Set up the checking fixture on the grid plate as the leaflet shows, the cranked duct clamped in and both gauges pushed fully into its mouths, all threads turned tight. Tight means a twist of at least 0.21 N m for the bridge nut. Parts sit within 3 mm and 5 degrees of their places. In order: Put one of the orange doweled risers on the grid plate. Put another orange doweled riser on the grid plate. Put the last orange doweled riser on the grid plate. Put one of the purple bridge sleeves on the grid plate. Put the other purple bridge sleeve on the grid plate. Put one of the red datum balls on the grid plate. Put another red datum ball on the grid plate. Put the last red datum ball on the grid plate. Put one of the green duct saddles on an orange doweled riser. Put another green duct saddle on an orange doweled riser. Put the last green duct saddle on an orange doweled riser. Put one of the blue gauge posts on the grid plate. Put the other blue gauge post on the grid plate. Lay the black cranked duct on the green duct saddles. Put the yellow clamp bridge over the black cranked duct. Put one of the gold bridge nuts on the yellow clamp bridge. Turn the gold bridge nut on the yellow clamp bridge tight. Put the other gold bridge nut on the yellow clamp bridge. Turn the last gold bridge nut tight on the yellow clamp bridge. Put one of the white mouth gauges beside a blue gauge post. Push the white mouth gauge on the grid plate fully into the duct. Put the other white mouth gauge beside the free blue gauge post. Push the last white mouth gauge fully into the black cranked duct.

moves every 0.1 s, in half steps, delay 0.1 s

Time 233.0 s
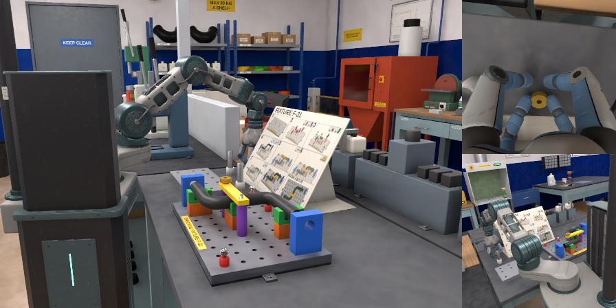C513 R521594619500600500593500464035t500475655i521500654m500530657r471500657e463499588

Rt500494503i510500504m500499500r500500501
Rt500494503
hold
Rm500497500
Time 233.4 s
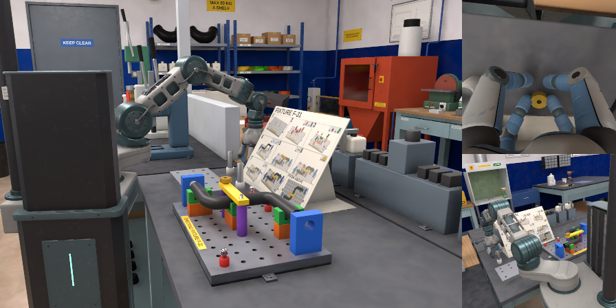C513 R521594619500600500593500464039t500473657i525500656m500531658r470500658e463499588

Rr502500499
Rm500496499r503500499
R500498500m500496499
R500476500503500499500m500496499
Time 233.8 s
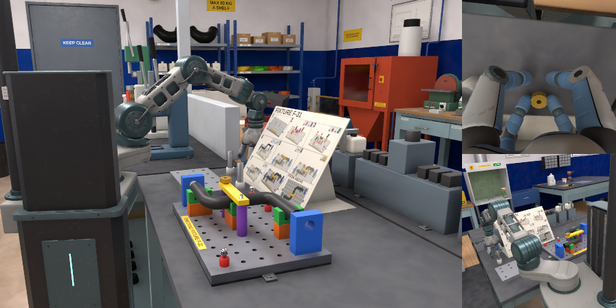C513 R521594619500600500593500464041t500471657i529500657m500531658r469500658e463499588

R496448499m500495499r504500499
R485418495503500497500m500495498r504500498
R473402492r505500498
R456398486501502498500m500495498
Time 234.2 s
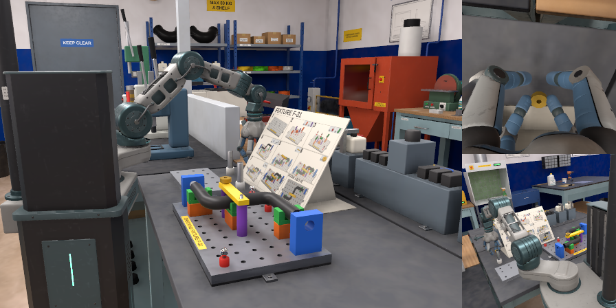C513 R520585618501600502593499464040t500471657i529500657m500530658r469500658e459494586

R441402482501502498500m500495498
R424410476m500494498r505500498
R413420471500502500500
R418436462r506500498
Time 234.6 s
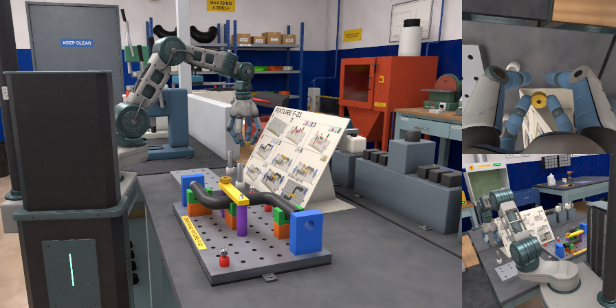C513 R509564615504600503593498463040t500471657i529500657m500530658r470500658e444483581

R428448455
R443460441r506500498
R453468427499502502500m500493497
R467478410r507500498
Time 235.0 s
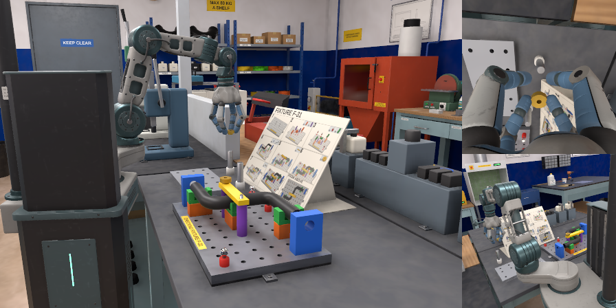C513 R494553605504600503593497463040t500471657i529500657m500530658r470500658e426475573

R479486397
R492494384497502503500
R503498375m500493498
R509504369497502503500r507500498
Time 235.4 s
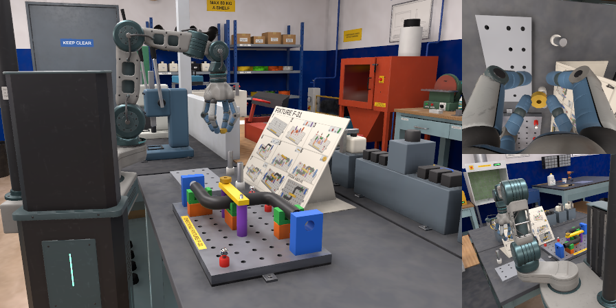C513 R489549584504600503592498462040t500471657i529500657m500530657r470500658e417473566

R515508364497504503500m500492498r508500498
R518510361
R518510359m500492497
R517510359497502503500
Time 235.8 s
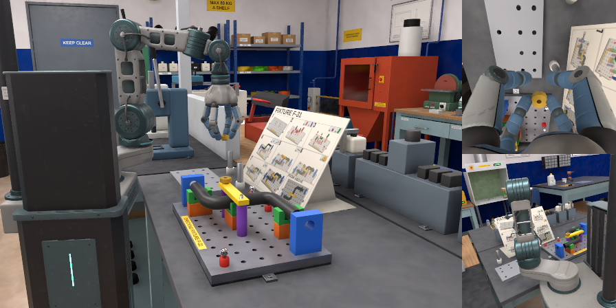C513 R491550556502600502592499460040t500471657i529500657m500530658r470500658e419473562

R516508360m500491497r508500497
R518508361497504501500
R517508363m500491497
R517510363
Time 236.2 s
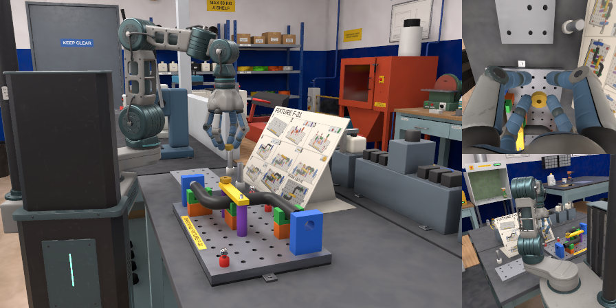C513 R495552527501600501591500459040t500471657i529500657m500530658r470500658e430473554

R518510361497502501500
R518508361
R517508363498502499500m500490496
R516510367498502499500r508500496
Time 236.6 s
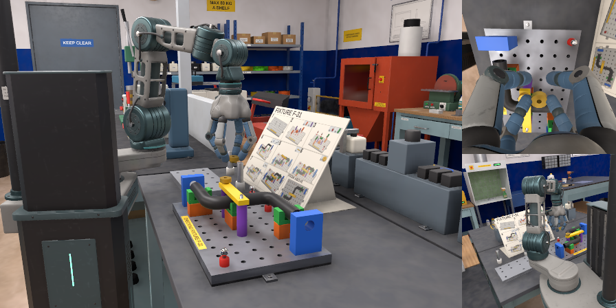C513 R499554497500600501590501457040t500471657i529500657m500530658r470500658e443474540

R515510369498502499500r509500496
R515514385
R510518407
R507526444
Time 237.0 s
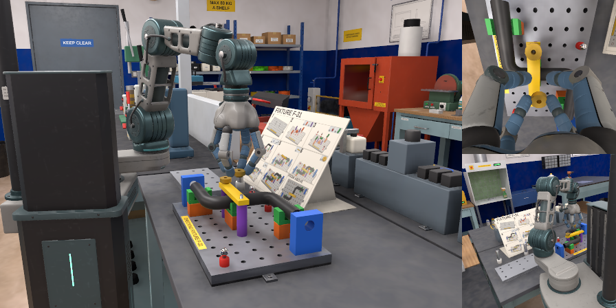C513 R502557470500600501590501457039t500471657i529500657m500530658r470500657e454478521

R504530474
R502522494m500490496
hold
R500500500
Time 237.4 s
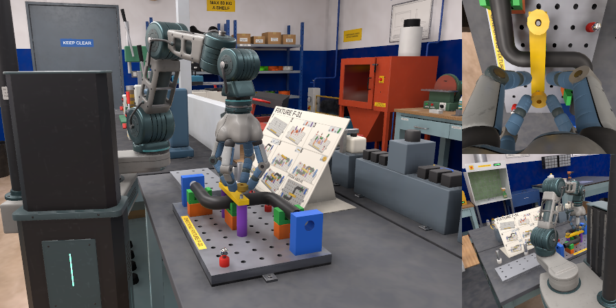C513 R503562462500600500590500456039t500471657i529500657m500530658r470500657e457480515

Rr510500497
hold
R500498500498502499500m500489496
R497500501494502498500
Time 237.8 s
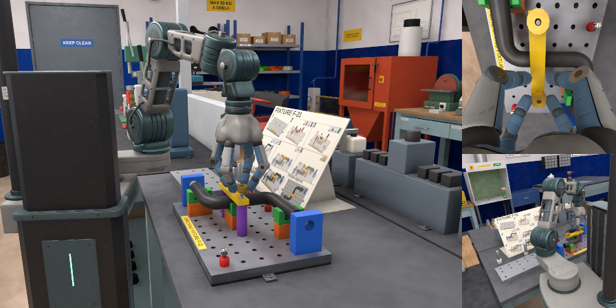C513 R503562462500600500590500456039t500471657i529500657m500529657r470500658e457480515

R497502501494500498500
R497504501
R500508500
R500510500r511500496
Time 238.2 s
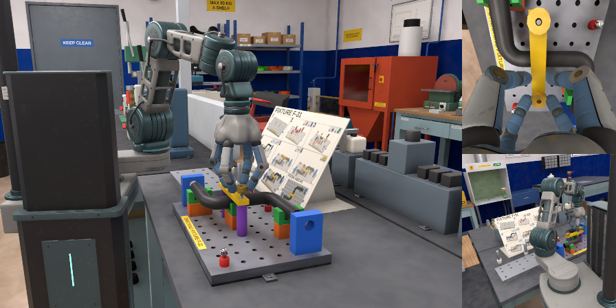C513 R503563462501600497590498456039t500471657i529500657m500529657r470500658e456480517

R500508500
R500508500
R500506500
R499504502
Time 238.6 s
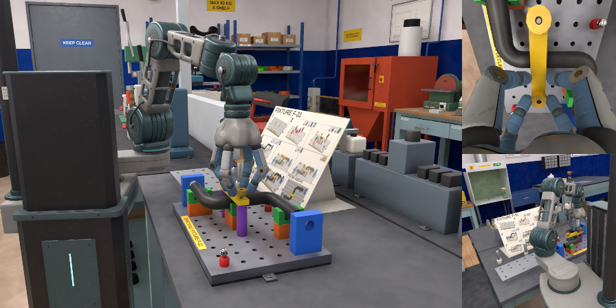C513 R503565462501600497590498456039t500471657i529500657m500529657r470500658e457480516

R500500500
hold
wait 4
R499500502t500489500i511500500m500500498r500500497
Rm500502498r498500497
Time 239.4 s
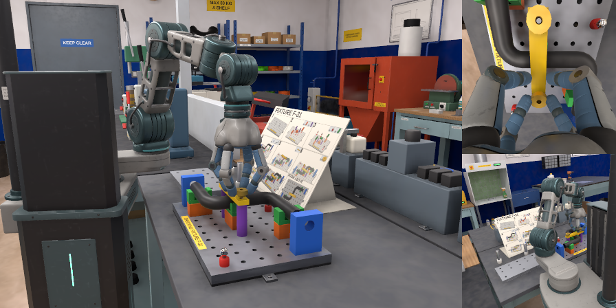C513 R503565462501600497590498456039t500471657i529500658m500529657r470500658e456480516

Rt500491500i509500500m500504498r497500497
R500500500498500499500m500504499r497500498
Rm500505500r496500499
Rm500506501r495500501
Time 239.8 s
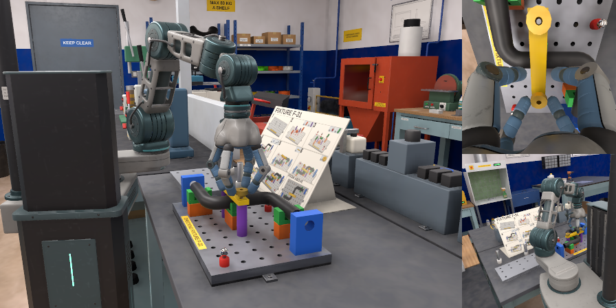C513 R503565462501600496590497456054t500460657i539500658m500534656r467500655e456480517

R500492500500496500500t500505500i495500500m500499502r499500503
R500480500499488502500m500499502r499500503
R501474498501468503500t500505500i495500500m500497501r501500502
R502482494501440503500t500505500i495500500m500496500r504500501
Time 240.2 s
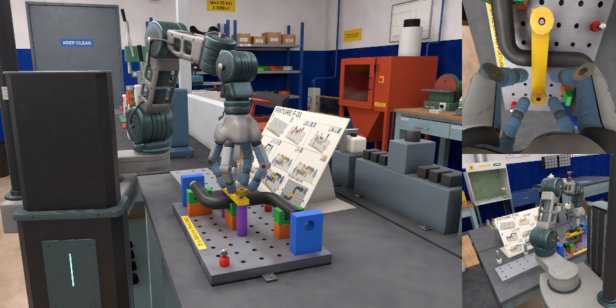C513 R503562462501600496593498462051t500465657i535500658m500535658r464500657e456480517

R503490490501418503500t500501499i498500499m500498499r502500499
R504496493501410503500t500504499i493500498m500493498r507500498
R504498493501410503500t500501500i498500500m500498500r502500500
R502500492501410503500t500504499i494500498m500494498r506500498
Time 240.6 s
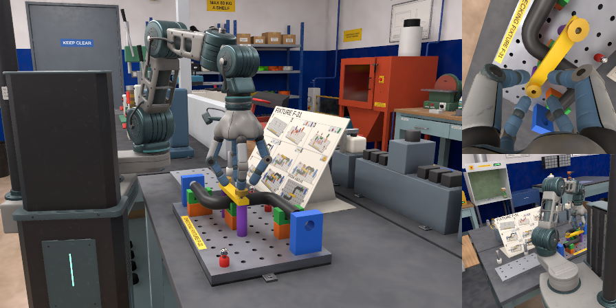C513 R504560461501600498598500519044t500468657i531500657m500531656r468500657e456479515

R502500492501410503500t500506498i491500497m500492497r509500497
R502500492502410501500t500500501i502500501m500502501r499500501
R502502492502410501500
R502502492502410501500t500496502
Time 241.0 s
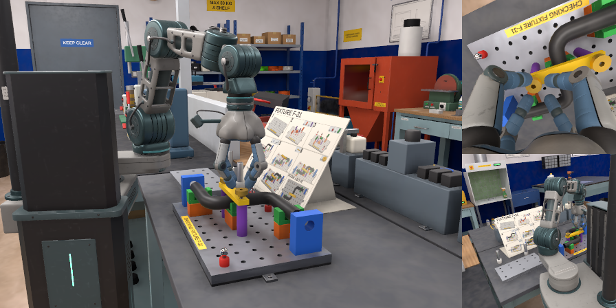C513 R504560459500600499566500575036t500471656i526500656m500527656r473500656e457479513

R502502492500410500500
R503504490500410500500r499500500
R502510492500424500500
R501520496500456500500
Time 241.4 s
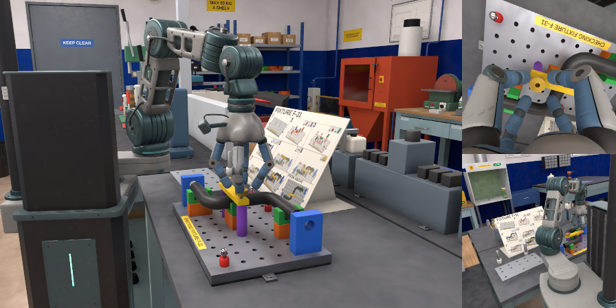C513 R505561457500600500507500600044t500469658i531500658m500531657r469500657e457479510

R500522500500482500500
R500514500
hold
R500500500
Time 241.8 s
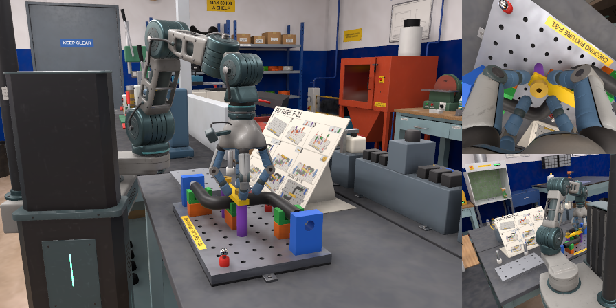C513 R505565457500600500493500600044t500468658i531500658m500531657r468500657e458480508

hold
Rt500505500i495500500m500495500r504500500
Rt500513500i488500500m500488500r512500500
R500502500i488500500m500488500
Rt500502499i497500499m500498499r502500499
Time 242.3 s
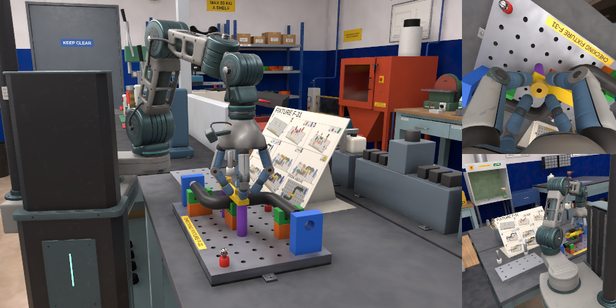C513 R505565457500600500493500600030t500476658i525500658m500525658r474500658e458480509

R499502502500504500500t500504497i493500496m500494497r505500497
R501502503500542500500t500509494i485500491m500487492r512500493
R500500500500584500500t500513494i481500490m500482491r518500491
R500500500500608500500r515500493
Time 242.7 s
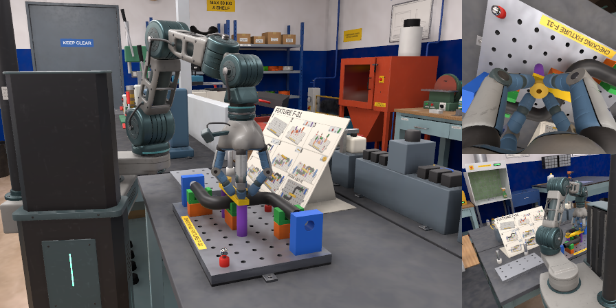C513 R505565457500600500514500599025t500478657i523500657m500522656r479500656e458480509

R499498502500614500500t500511495
R499498502500614500500
R499498502500614500500
R499498502500614500500
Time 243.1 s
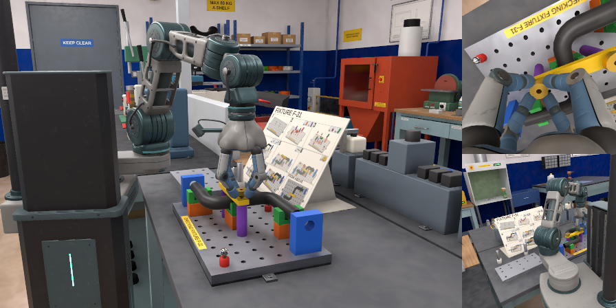C513 R505565457500600500582500558024t500478656i522500656m500521656r479500656e459481509

R501498503500614500500
R501498503500614500500
R501498503500614500500
R501498503501612498500
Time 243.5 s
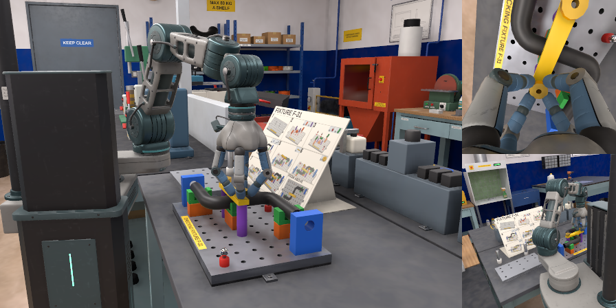C513 R505565457500600500598500478024t500478656i522500656m500521656r479500656e459482510

R501498503501612498500
R501498503500614500500
R501498503500614500500i483499492r515499492
R501498503500614500500
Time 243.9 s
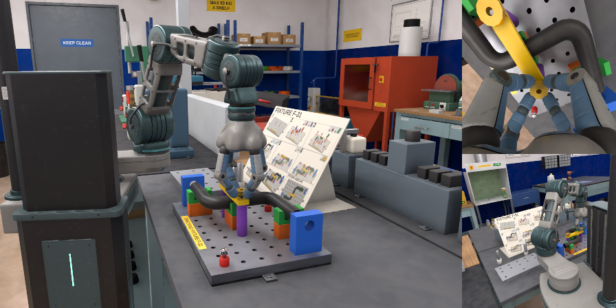C513 R505565457500600500550500414024t500478656i522500656m500521656r479500656e460483510

R501498503500614500500
R503498503500614500500
R503498503501612498500
R503498503501612498500
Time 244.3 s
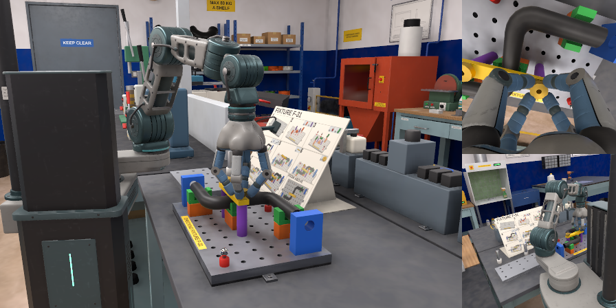C513 R505565457500600500470500405024t500478656i522500656m500522656r479500656e460484511

R503498503500614500500
R503498503500614500500
R504496501498612499500
R504496501500612500500
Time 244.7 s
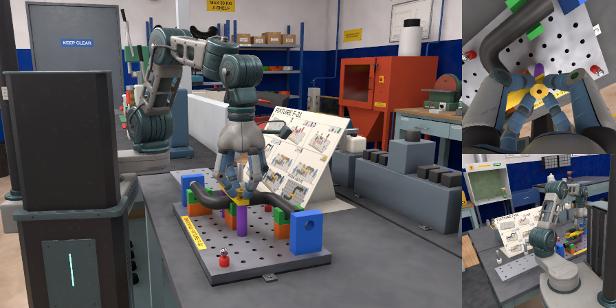C513 R505565457500600500410500457024t500478656i522500656m500522656r479500656e460484511

R502498501500614500500
R502498501500614500500
R502496501498608499500t500508496i486499493m500487493r512499494
R502496501500572500500t500503499i494500498m500495498r505500498
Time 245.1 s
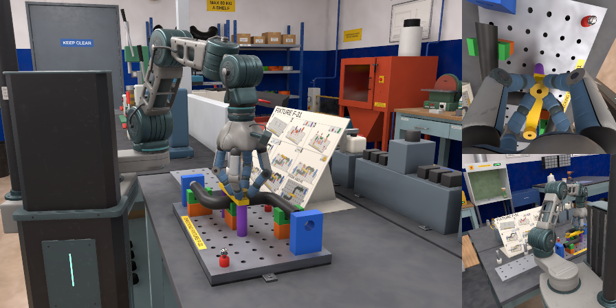C513 R505565457500600500407500537024t500478656i522500657m500522656r479500655e460485511

R502496501500530500500t500499500i501500500m500501500r499500500
Rt500497500i503500500m500503500r497500500
hold
hold
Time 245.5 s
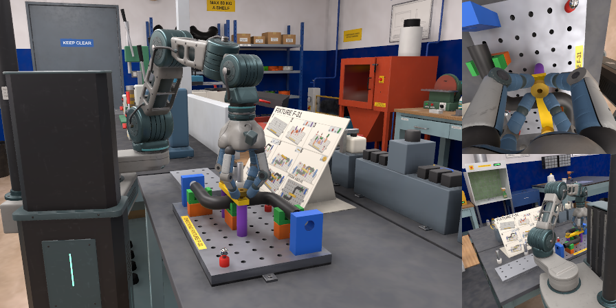C513 R505565457500600500418500557029t500476656i526500657m500524657r477500656e460485512

hold
hold
R500502500500494500500
R500502500500458500500
R500502500500416500500
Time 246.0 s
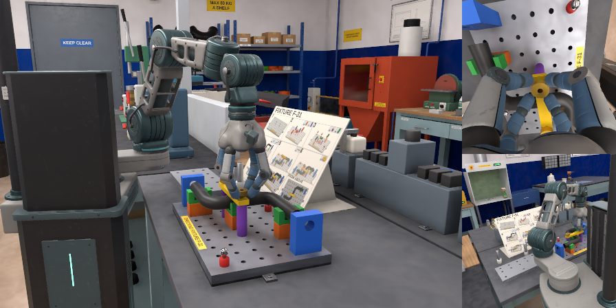C513 R505565457500600500415500553031t500475656i526500657m500525656r476500656e460485512

R498500499500392500500
R500500500500386500500t500499500i501500500m500501500r499500501
R500500500500386500500t500498501m500502501r498500502
R500500500500386500500m500502501r497500502
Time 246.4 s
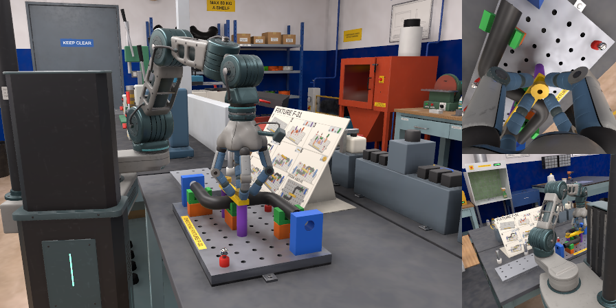C513 R505565457500600500402500479032t500475656i526500657m500526656r476500656e460485511

R500500500500386500500r498500501
R500500500500384500500t500499500i501500500r498500500
R500500500500384500500t500499500m500501500
R499498502502386501500r499500500
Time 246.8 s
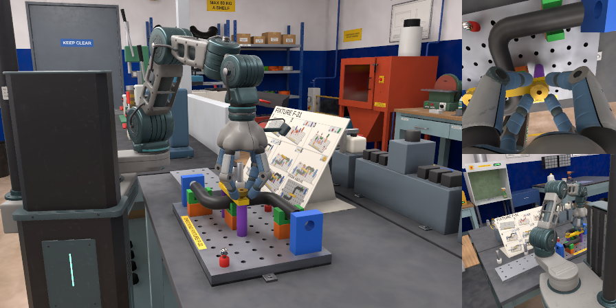C513 R505565457500600500450500413035t500473657i527500657m500527657r473500657e460484511

R499500502502386501500
R500500500500386500500
R500500500501386498500
R500498500500386500500
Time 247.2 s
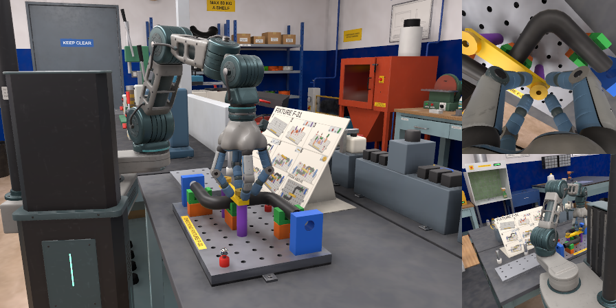C513 R505565457500600500531500405036t500472657i528500657m500528657r472500657e460483511

R498500499500386500500
R500500500500386500500
R500500500500386500500
R500500500500386500500
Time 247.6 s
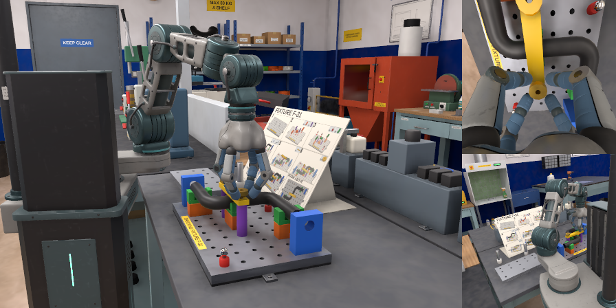C513 R505565457500600500591500458036t500472657i528500657m500528657r472500657e459482510

R500500500500386500500
R500500500500386500500
R500500500500386500500
R500500500500386500500
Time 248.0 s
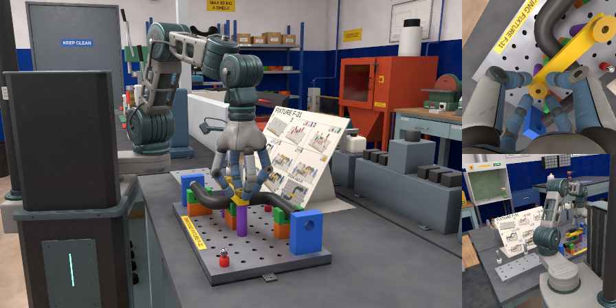C513 R505565457500600500592499539036t500472657i528500657m500528657r472500657e459482510

R500498500500386500500
R500498500500384500500
R500500500500386500500
R500500500500386500500
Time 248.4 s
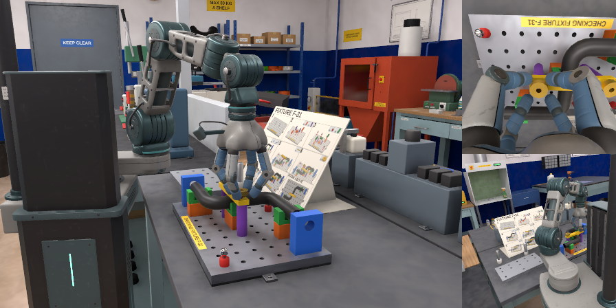C513 R505565457500600500532500595036t500472657i528500657m500528657r472500657e459481509

R500500500500386500500
R498500499500390500500
R498500499500428500500
R500500500501470498500
